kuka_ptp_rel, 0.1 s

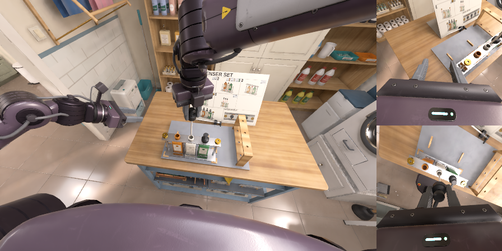R joints 150 -1 -128 100 -40 52 -13, 427 38 1190, 0 0 -100, 48 -88 0, 31. L joints 121 105 -116 132 -49 7 -100, 454 274 1125, 59 -49 -64, -65 -76 0, 50. Torso joints 808. Base. Camera 129 13 1512, 61 8 -79, 13 -99 0

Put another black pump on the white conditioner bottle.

R: PTP_REL {A1 -0.12, A2 -0.06, A3 -0.05, A4 0.07, A5 0.10, A6 -0.14, A7 -0.17}
R: GRIP(0.3)
